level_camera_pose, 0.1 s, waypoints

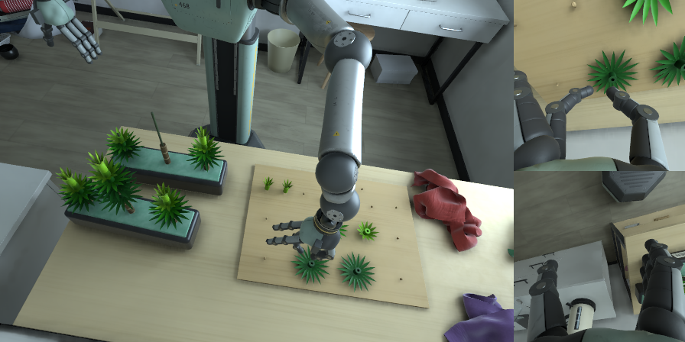R -512 553 771, 0 100 0, 95 0 -32, 126, tips 0 -75 145, 23 74 147, 0 74 147, -23 74 147. L 189 726 227, -6 99 -13, 91 1 -41, 19, tips 0 20 144, 23 -101 131, 0 -16 146, -23 -101 131. Base. Camera 805, 7 84 55, 100 -8 0
R372638443500600500595500468126t500500500i500500500m500500500r500500500 L547681307494599487591501459019t500500500i500500500m500500500r500500500 B500500500

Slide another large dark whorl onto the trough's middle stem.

L553686303494599487592500460022t500501501i500498499m500497501r500498499
